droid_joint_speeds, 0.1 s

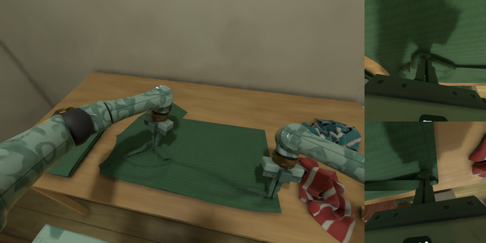R joints 63 42 -84 87 124 -114 83, 375 -244 843, -47 0 -88, -1 -100 0, 3. L joints 66 22 -77 60 112 -120 56, 490 207 847, -32 13 -94, -40 -92 0, 4. Torso joints 374. Base. Head 12 48. Camera 131 16 1409, 66 14 -74, 21 -98 0

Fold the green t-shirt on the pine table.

[0.03, -0.36, -0.09, -0.80, 0.35, -0.29, -0.25, 1.00, 0.05, -0.51, -0.01, -0.97, -0.11, -0.15, -0.77, 0.95, 0.000, 0.000, 0.000, 0.00, 0.00, 0.00]
